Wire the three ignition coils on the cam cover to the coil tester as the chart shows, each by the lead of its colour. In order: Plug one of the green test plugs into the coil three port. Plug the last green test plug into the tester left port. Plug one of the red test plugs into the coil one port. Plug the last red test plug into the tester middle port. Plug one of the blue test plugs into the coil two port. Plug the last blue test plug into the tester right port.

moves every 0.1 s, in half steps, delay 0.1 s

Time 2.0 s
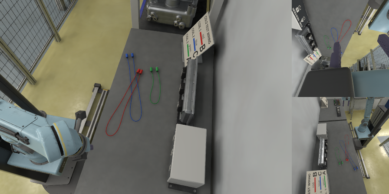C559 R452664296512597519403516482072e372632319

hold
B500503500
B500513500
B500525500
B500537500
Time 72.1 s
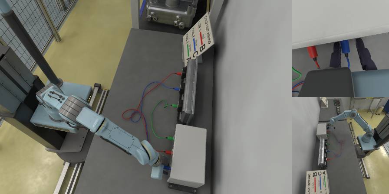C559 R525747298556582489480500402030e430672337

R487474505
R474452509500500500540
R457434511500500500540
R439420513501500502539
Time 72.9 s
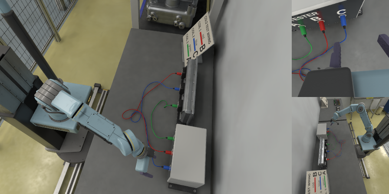C559 R507724302555583488480500402072e412652344

R448462510
R470478506
R488490502
hold
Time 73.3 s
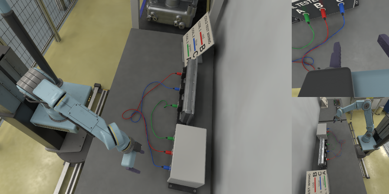C559 R495715305555583489480500402072e401644349

hold
hold
hold
hold
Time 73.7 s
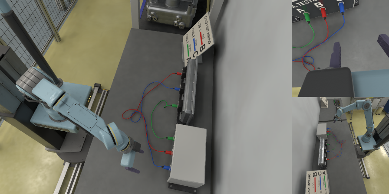C559 R495715305555583489480500402072e401644349

hold
hold
hold
hold
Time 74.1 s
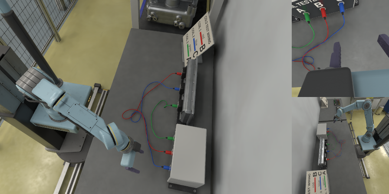C559 R495715305555583489480500402072e401644349

done
